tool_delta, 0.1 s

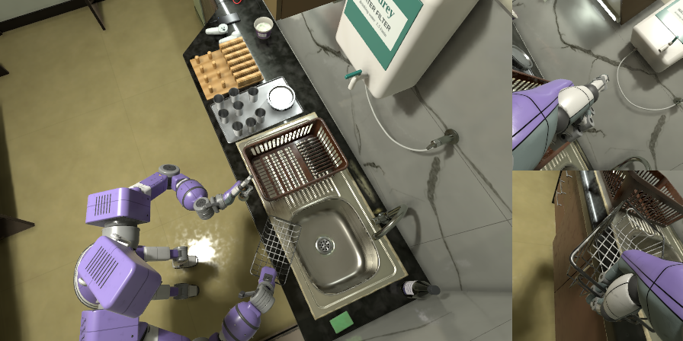R 9 1401 26, 1 99 -17, 25 16 96, 0, tips 16 48 121, 24 51 125, 5 43 120, -10 43 56. L -17 1154 335, 96 -5 -27, -27 5 -96, 0, tips 65 -95 80, 23 -40 59, 5 -38 56, -12 -36 48. Base. Camera 2293, -2 94 35, 100 2 0

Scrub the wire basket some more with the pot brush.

R500500476496501500500t503523487i495482492m501498500r500499500 L500500500t499499500i499497498m500495498r500498498 B500500500
